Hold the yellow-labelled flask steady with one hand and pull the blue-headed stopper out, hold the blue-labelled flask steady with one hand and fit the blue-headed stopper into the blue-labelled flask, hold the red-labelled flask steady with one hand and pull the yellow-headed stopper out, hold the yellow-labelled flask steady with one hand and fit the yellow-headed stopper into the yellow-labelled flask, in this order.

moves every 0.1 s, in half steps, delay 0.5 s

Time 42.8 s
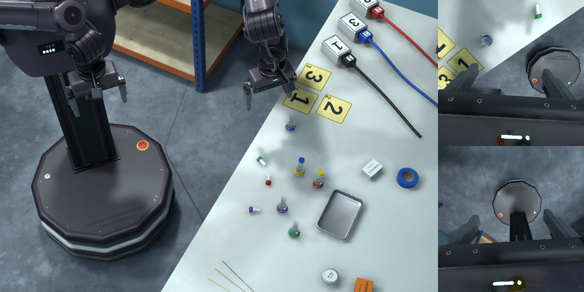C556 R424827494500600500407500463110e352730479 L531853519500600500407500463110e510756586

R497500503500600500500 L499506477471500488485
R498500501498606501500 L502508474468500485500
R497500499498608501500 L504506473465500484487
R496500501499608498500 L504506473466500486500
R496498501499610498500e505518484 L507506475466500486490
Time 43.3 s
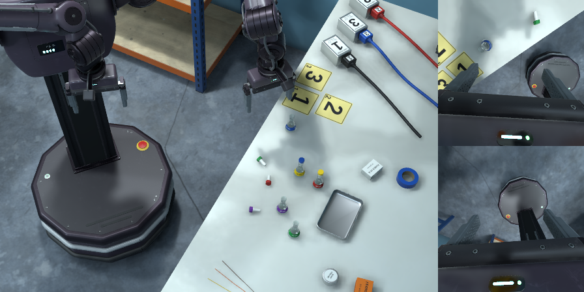C556 R424827494500600500400500501110e353732476 L531854517504599489407500463110e509759592

R496498501500610500500 L509506474466500486500
R499500503500608500500e510512491 L510506474465502488490
R498500501500608500500e505500503 L516508472465508488500
R498500501498608501500 L520508471467512489490
R496498501498608501500e504500501 L524510471472518492500
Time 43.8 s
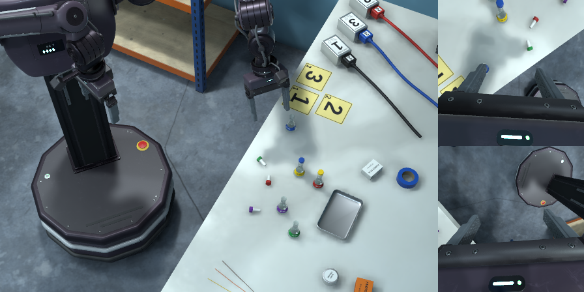C556 R424827494500600500449500586110e354738470 L533857509517590459407501463074e504758602

R496500501500610500500e501496504 L531512471477526493491
R498500501500610500500e502500499 L531516473482530495500
R498498501500608500500e501498502 L532516475485534499490
R496498501500608500500 L533516477489534499500
R496500501498610501500e503504497 L534516481491534499496
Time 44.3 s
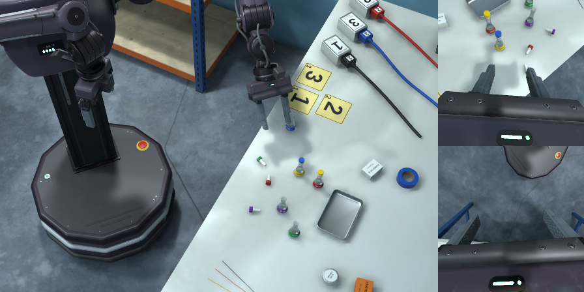C556 R424827494499600500548501588110e355739469 L538859501520571433404499471054e504762604

R496500501500610500500e504500501 L534514481491534499500
R497498503500608500500e502494506 L532512483492532501500
R497498503500608500500 L525510486494524500500
R496500501498602501500e504496505 L516506491496516499500
R496500501500564500500 L507500496497508499500
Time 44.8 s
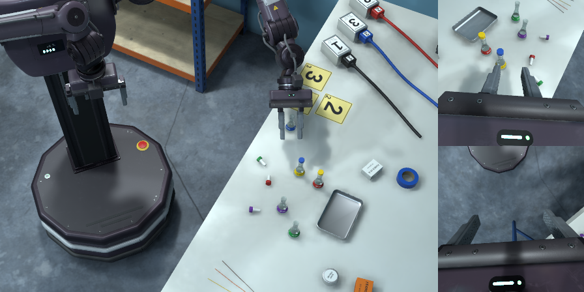C556 R424827494499600500599501514110e354740469 L547864494500562422400499499031e510771600

R496498501e502492508
L499498503500500500500
hold
R498500501500500500500
hold
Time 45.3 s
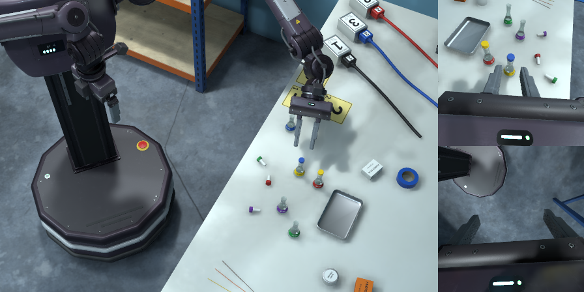C556 R424827494499600500565500424110e354739470 L555867490481557420403500523031e515786593

hold
R494498502 L494494502
R493498504
hold
hold
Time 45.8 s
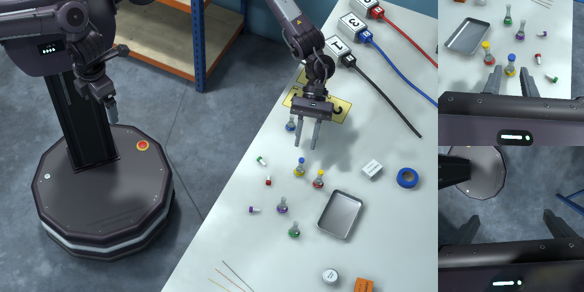C556 R424827494500600500564501423110e354738470 L555867490481557420403500523031e515786593

L496498501
hold
L496502499
L496512493
L494522487
L492528482
L491528478
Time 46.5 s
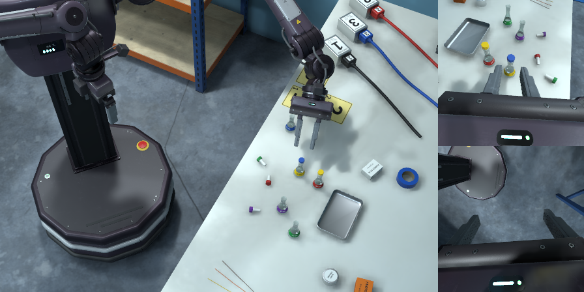C556 R423827494500600500564501423110e354738470 L554867490481557420403500523031e515786593

L493524479
L492516482
L493510485
L495506491
hold
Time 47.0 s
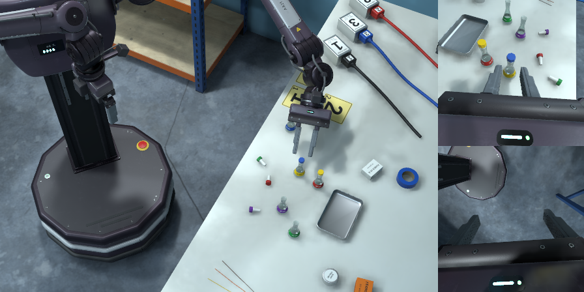C556 R423827494500600500564501423110e354738470 L553872487481557420403500523031e516790591

hold
L497496503500500500469
hold
hold
L498498501
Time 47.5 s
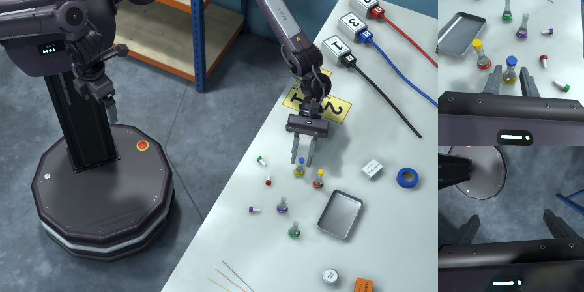C556 R423827494500600500564501423110e354738470 L553876483481557420403500523031e517796588

hold
hold
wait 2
L496496501
L493486498500502500500
R499500498499500498495 L487474494500506500500
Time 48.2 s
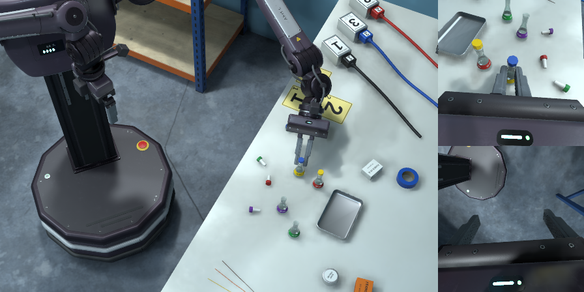C556 R423827494500600500564501423110e354738470 L553876483481557420403500523012e517796588

R512504484502504493500 L474468483500512500500
R525512467505506488486 L457468470500516500500
R543520444509510482500 L441474454500520500500
R558524431511512475477 L431478442500522500500
R564526425512514473500e490544468 L422482435500524500500
R566526424512514473488e495546470 L418486434499526498500
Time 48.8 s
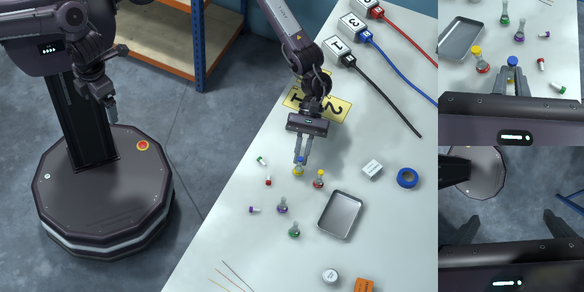C556 R425827493502600501563500423110e353739469 L550872481477557421404500527012e517795587

R567526426512514471500e498552469 L417492436500528500500
R567528426512514471491e501554470 L419494436500526500500
R567530426512514471500 L418496434500526500500
R567530428512514473491 L418500434500526500500
R568530430512514473500 L418504434500526500500
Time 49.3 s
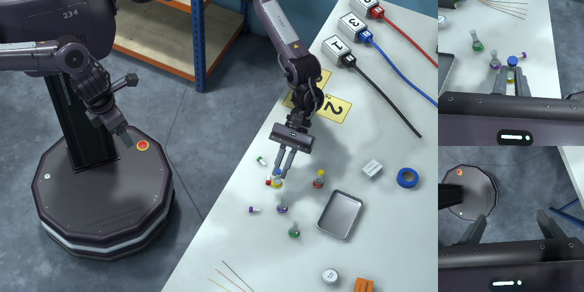C556 R441834474523597510554496416077e350750461 L531867464461557428412500547012e518802578

R571532433512514471490 L421508437500526500500
R572534435512514471500 L428512445499524498500
R572536437510514472491e536568493 L439516452499520498500
R572538443510514472500e542570499 L456520468500514500500
R572542450512514473493 L474522483500510500500
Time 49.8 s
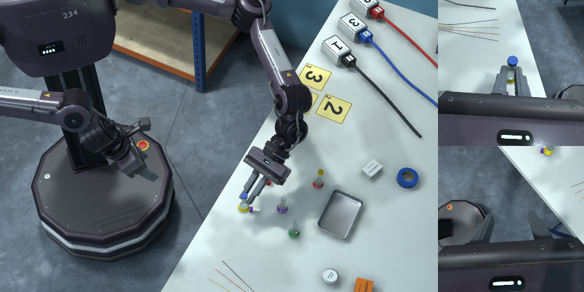C556 R460843454547586517541495409059e352766453 L510868446444557440427500568012e517809556

R569544461512512473500 L488522495
R563542474509512476496 L494518502
R547536489507510481500 L495512504
R532526500506506486500 L495506504
R515512501
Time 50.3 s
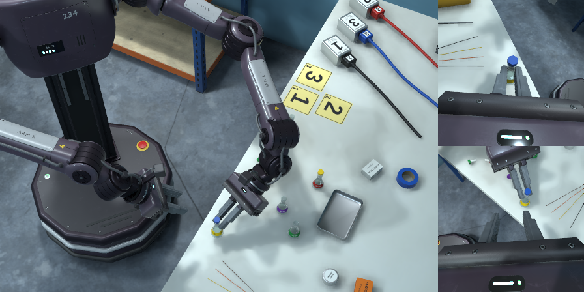C556 R480854437569570518528497404033e361785452 L496873434435557450439500580012e511811537

hold
R499496503499502498500
hold
hold
hold
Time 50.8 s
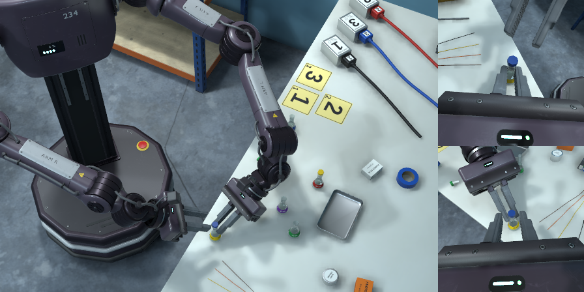C556 R491864433580558518521500402029e369799455 L496876434435557450440500580012e510812536

hold
hold
R499496503
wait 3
R503506503
R510514505498500501500
R515518508
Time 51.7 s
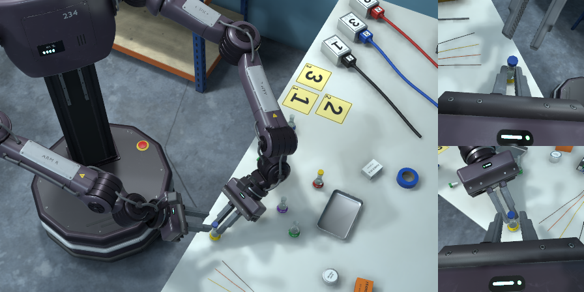C556 R492863433580557517520500402029e369799455 L496876434435557450440500580012e510812536

R517518507498500501500
R512514505498500501500
R506510504
hold
hold
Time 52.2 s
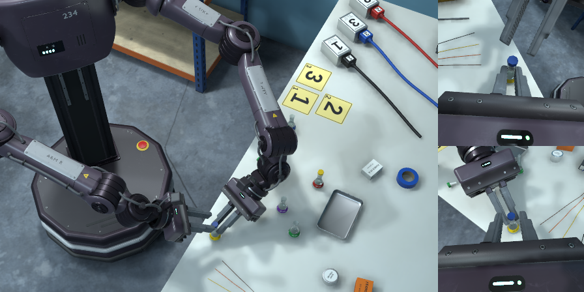C556 R494865433580558516521499402029e371800456 L496876434435557450440500580012e510812536

R496498501498500501471
hold
hold
hold
hold
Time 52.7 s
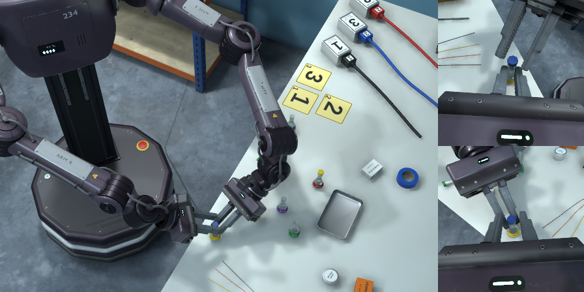C556 R497869434580558516521499402029e376802459 L496876434435557450440500580012e510812536

hold
hold
R497494503
R497492503
R499490503
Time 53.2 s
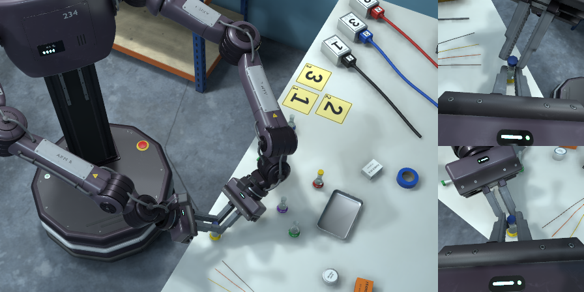C556 R497869434580559516521498402015e376802459 L496876434434557450440500580012e510812536

R496492501
hold
R496496501
R496494501
R496490501
R496484501
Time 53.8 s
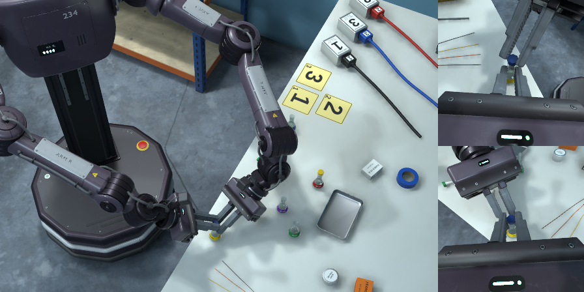C556 R497868434580559516521498402014e376802459 L496876434435557450440500580012e510812536

R497478503
R497472503
R497472503
R497482503
hold
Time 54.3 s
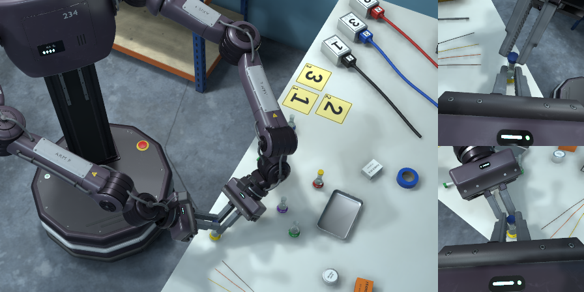C556 R497866434580559516521498402014e375801458 L496876434435557450440500580012e510812536

hold
hold
R496498501
hold
R494500500
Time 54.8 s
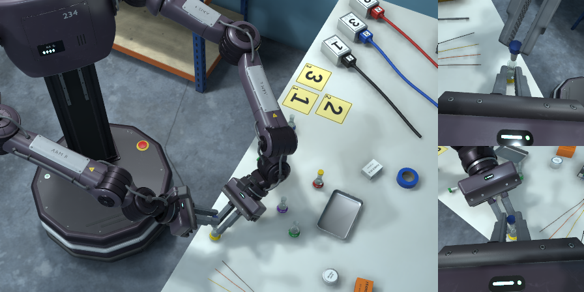C556 R497861434579559516521498402014e374798457 L496876434435557450440500580012e510812536

hold
R496498501
hold
hold
L496498501500500500519
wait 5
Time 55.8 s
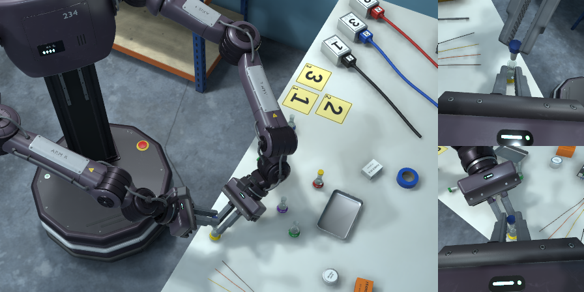C556 R497861434580559516521498402014e374798457 L496876434434557450440500580012e510812536

L497498503
hold
R497494503 L500492506
R496490501 L507484510
R492484501 L516472516
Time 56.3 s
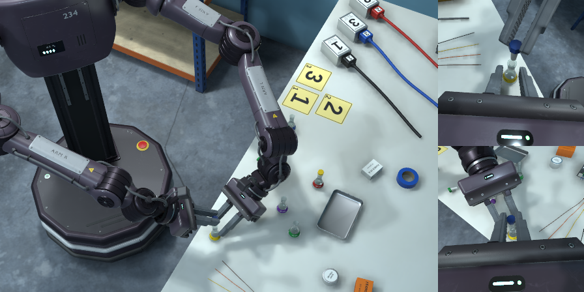C556 R497861434579559516521498402014e374798457 L496876434434557451440500580031e510812535

R488478502 L522462522
R487478504 L526460534
R488486510e495488497 L530464549500498500500
R493492517501500497500 L535472562
R496494520 L539478576500496500500
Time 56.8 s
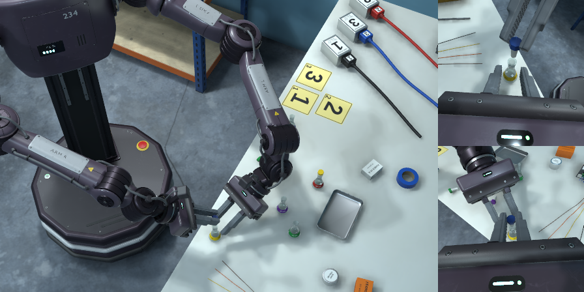C556 R496859434580559516521498402014e373797457 L498874436435557450440500580031e511810537

R496494520 L542482579500496500500
R494494521 L545484580500496500500
R494496521 L543486581500496500500
R493498519 L543490583500496500500
R493498519 L545492580500496500500
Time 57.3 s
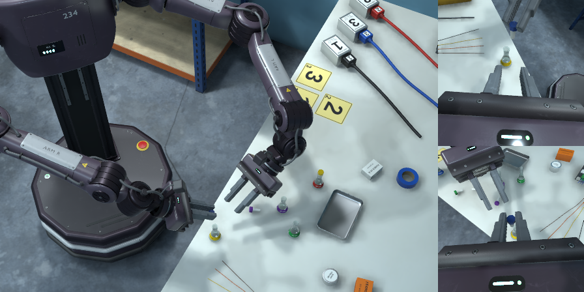C556 R495856436580558516521498402014e370795455 L507866447435557449438500579031e516807547

R494498521 L545494580500496500500
R496498520502500499500 L543494581500496500500
R496496520 L543496583500496500500
R494496521 L545496582500496500500
R493498519 L545498580500496500500
